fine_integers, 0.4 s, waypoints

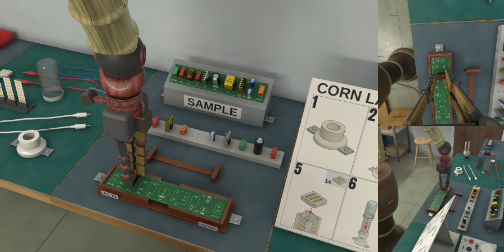R 495 234 914, 1 0 -100, 98 21 1, 24. Camera 54 -182 1520, 66 41 -63, 55 -84 2
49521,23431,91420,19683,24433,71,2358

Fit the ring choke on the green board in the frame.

49562,23516,90850,19609,24600,99,2040
